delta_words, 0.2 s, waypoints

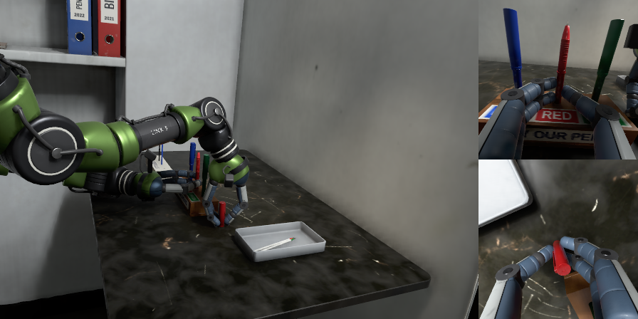R -4 384 804, -5 100 -5, -99 -6 -11, 5, tips 0 -13 145, 12 12 147, -12 7 146. L -83 347 928, 92 0 39, 39 1 -92, 4, tips 0 12 145, 12 -9 147, -12 -10 146. Base. Camera 1161, 3 29 96, 100 -9 0

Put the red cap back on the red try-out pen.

R left 1 up 17 near 1 tipaway 0 close 4t500502499i500497499m500499500 L left 1 down 4 tipnear 1 close 4t500486494i500514493m500513494 B500500500
